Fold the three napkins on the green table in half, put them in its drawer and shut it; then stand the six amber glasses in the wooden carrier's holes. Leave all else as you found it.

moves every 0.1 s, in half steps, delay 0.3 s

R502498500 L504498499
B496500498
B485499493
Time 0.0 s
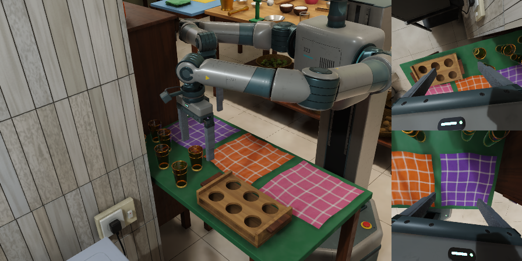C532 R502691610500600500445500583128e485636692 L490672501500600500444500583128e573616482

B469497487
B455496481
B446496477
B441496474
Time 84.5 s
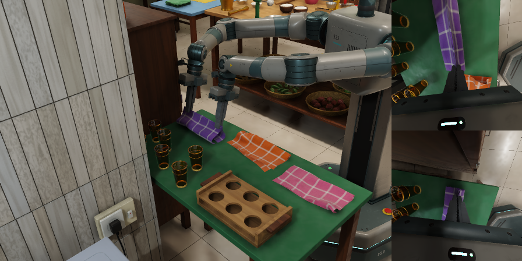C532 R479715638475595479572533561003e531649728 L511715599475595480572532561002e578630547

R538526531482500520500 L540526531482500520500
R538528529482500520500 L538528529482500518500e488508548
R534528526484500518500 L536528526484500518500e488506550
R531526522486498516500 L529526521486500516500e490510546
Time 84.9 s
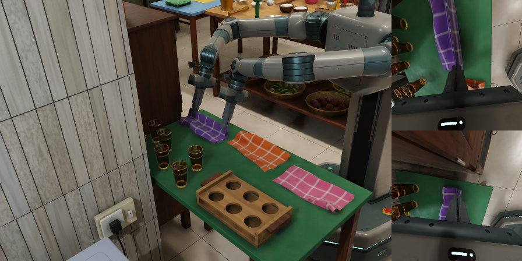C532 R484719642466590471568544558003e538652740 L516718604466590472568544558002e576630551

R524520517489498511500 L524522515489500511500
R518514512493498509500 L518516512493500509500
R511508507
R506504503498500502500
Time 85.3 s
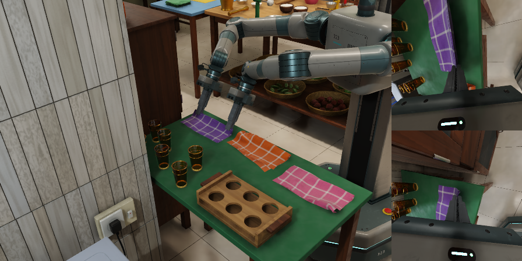C532 R489723646458583464563556554003e544655749 L521723608458583465564555554002e575631558

hold
hold
hold
R502498500500500500500
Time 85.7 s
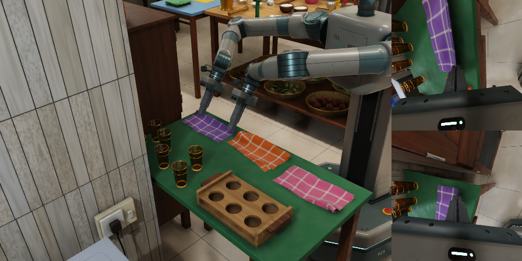C532 R490724647456582462562558553003e546655751 L522724609456582464562557553002e575632560

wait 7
R502498500500500500510 L504500499500500500511
hold
R504500501
R506504503502502498500
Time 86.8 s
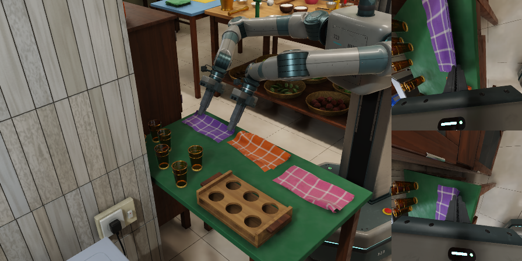C532 R490724647456581462562558553004e546655752 L521723608456582463562558553011e575631560

R506504503502502498514 L509504505502500498514
hold
R511508505 L515508510
R511502507 L515502510
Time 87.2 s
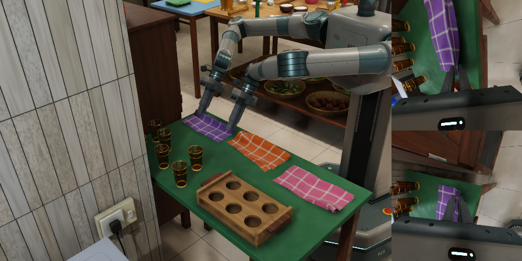C532 R489722646455581461561559553023e546655751 L520722607455581462561559553023e575631560

R513496508 L518496512
R517482510 L520482514
R518468512 L520468514
R518448512 L518450512
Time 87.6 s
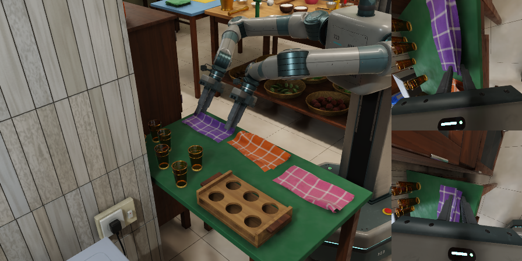C532 R489722646455581462562559553025e546655752 L521722608455581462561559552025e575631560

R518442512 L518444512
R515454508 L513454510
R511472505
L504486503
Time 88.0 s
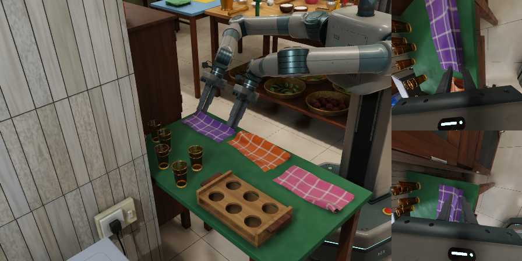C532 R492718649456582463563558553026e548652754 L524718610456582464562557553026e575627560

hold
hold
hold
hold
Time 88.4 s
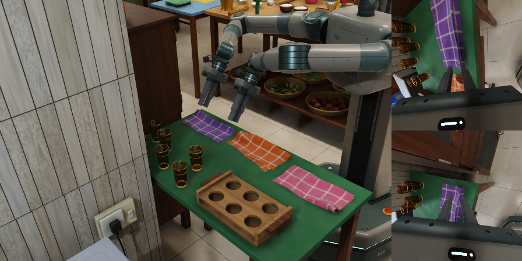C532 R493713649456582463563557553026e548651755 L525713611456582464562557553026e575625560

B495496505
B485488515
B474477527
B464469536
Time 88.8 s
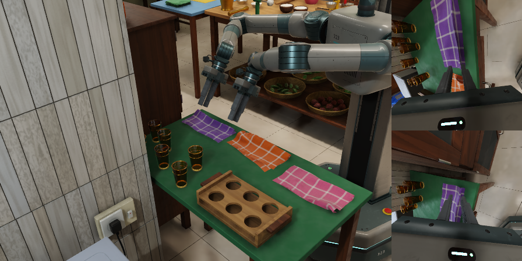C532 R493713649457582462562557554026e548651755 L526713611457582463562557554026e576625560

B458463542
B454460546
L501500496 B455460547
B458463544
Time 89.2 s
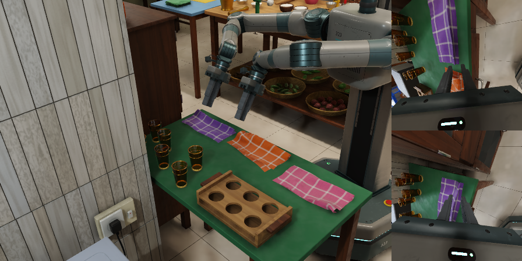C532 R501713649461582458556557560026e545651760 L538713615461582459556557560026e591625569

B464468538
B472475529
B482484519
hold
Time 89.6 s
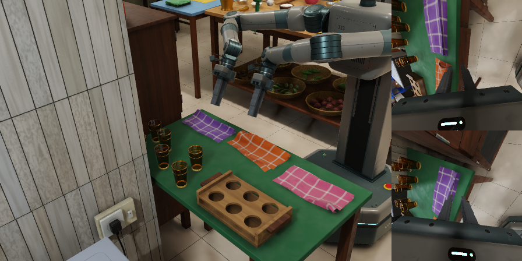C532 R509713649466582454549557566026e538651764 L549713619466582454548557566026e610625581

hold
R502498498
hold
hold
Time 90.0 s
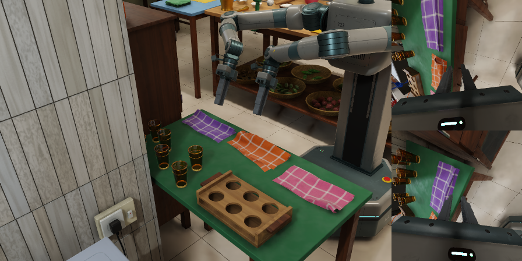C532 R511713649468582453546557567026e536651765 L552713621467582453546557568026e614625584

hold
hold
hold
L504498498
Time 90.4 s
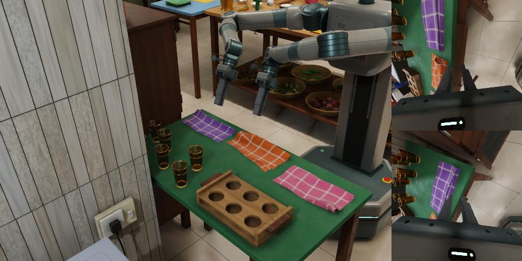C532 R511713650468582453546557567026e537651766 L552713621467582453546557568026e614625584

L515498492502504500500
L528500480504506498500
L544504464505512495500
L556510451507516493500
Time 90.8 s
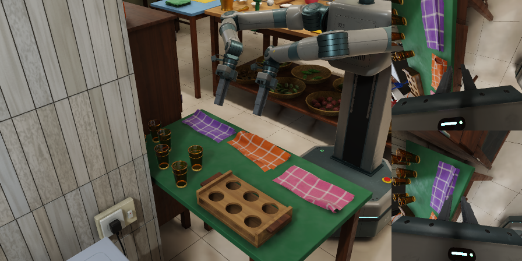C532 R511713649468582453546557567026e537651766 L552713620467582454547557568026e614625584

L567520439509520491500
L570530433511524489500
L570542429512526486500e575510394
L563550427514528486500e578516399
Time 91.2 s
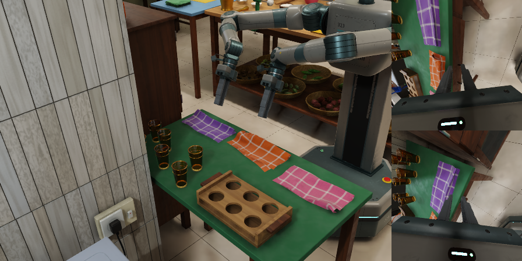C532 R511713649468582452546557567026e537651766 L560715614466585459553553566026e620624573

L553562429511522489500
L540570432509516493500
L522582435
L506586439
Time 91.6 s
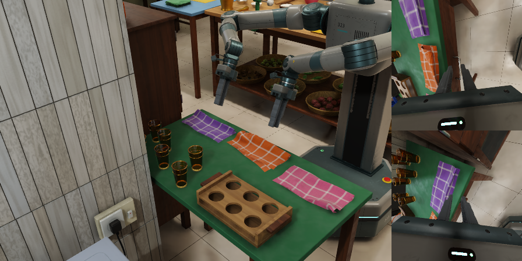C532 R511713649468582453546557567026e537651766 L569722602467589470566545561026e632626557

L495584448
L489576461
L487562473e500542500
L488544483
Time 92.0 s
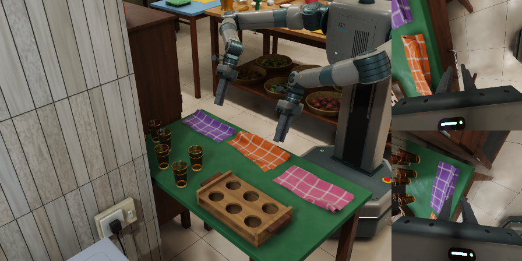C532 R511713649468582453546557567026e537651766 L571735593468591473569542559026e638635550

L493526491
L498512496
hold
hold
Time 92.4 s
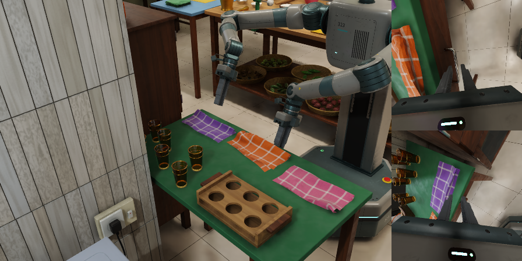C532 R511713649468582453546557567026e537650766 L569744589468591473569542559026e638641550

hold
hold
hold
L500498500
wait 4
L500502500
L500506498
L498510496
L498512496
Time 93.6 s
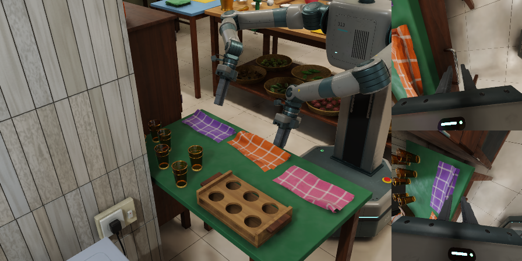C532 R511713649468582453546557567026e537650766 L569745589468591473569542559026e638641550

L498512496
L498512496
L498512496
L497514494
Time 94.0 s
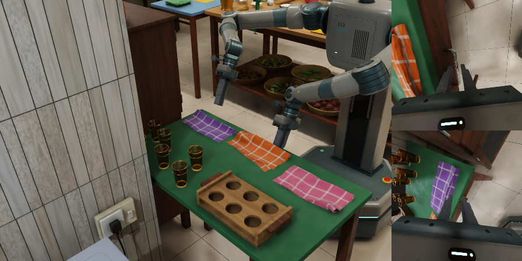C532 R511713649468582453546557567026e537650766 L568746589468591473569542559026e637643551

L498512496
L499508496
L500504498
hold
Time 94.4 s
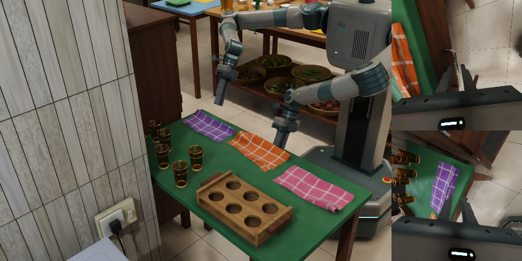C532 R511713649468582453546557567026e537650766 L567749588468591473569542559026e637645551

hold
hold
L502498500498500500474
hold
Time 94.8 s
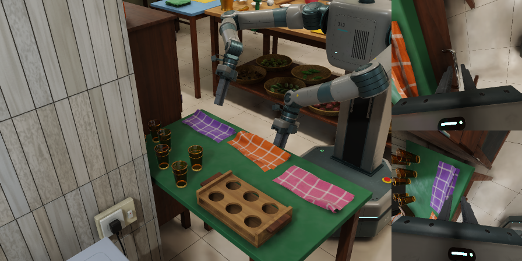C532 R511713649468582453546557567026e537650766 L567750588468591473569542559026e637645551

hold
L502498500500500500500
hold
hold
hold
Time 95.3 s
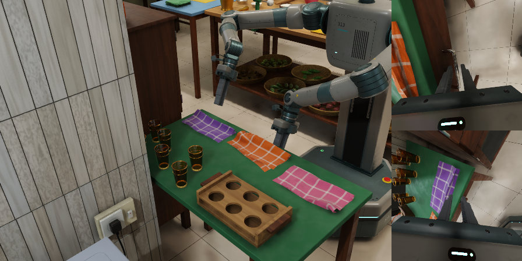C532 R511713649468582453546557567026e537650766 L567750588468590472569543559026e637645551

hold
hold
hold
L504498501
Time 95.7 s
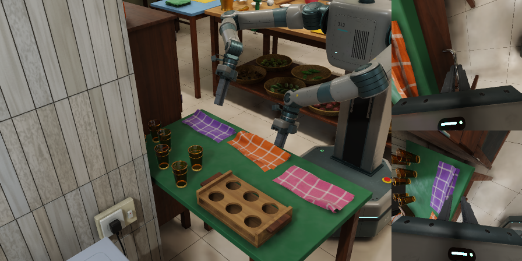C532 R511713649468582453546557567026e537650766 L567750588468591472568542560010e637645551

L506498503
L509498507
L513498510
L520498516
L527498521
L531498524
L536498528
